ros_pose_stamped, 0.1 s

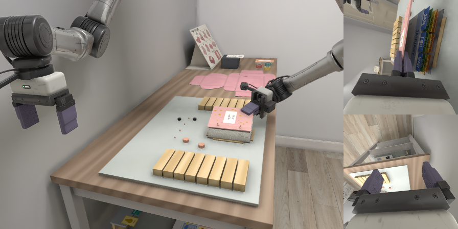R 580 -222 1005, 0 0 -100, 0 -100 0, 94. L 78 137 851, 78 -58 -23, -28 1 -96, 2. Base. Camera 949 199 1224, -85 -34 -40, -34 94 -6
right_pose: {position: {x: 0.5799, y: -0.2223, z: 1.0053}, orientation: {x: 1.000, y: 0.000, z: 0.000, w: 0.000}}
right_gripper: {position: 0.0940}
left_pose: {position: {x: 0.0777, y: 0.1373, z: 0.8513}, orientation: {x: -0.409, y: 0.670, z: -0.574, w: 0.232}}
left_gripper: {position: 0.0020}
base: {forward: 0.0000, left: 0.0000, turn_left: 0.000}

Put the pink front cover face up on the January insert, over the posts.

right_pose: {position: {x: 0.5799, y: -0.2222, z: 1.0053}, orientation: {x: 1.000, y: 0.000, z: 0.000, w: 0.000}}
left_pose: {position: {x: 0.0776, y: 0.1376, z: 0.8516}, orientation: {x: -0.409, y: 0.670, z: -0.574, w: 0.232}}
left_gripper: {position: 0.0180}
base: {forward: -0.0002, left: 0.0000, turn_left: 0.000}
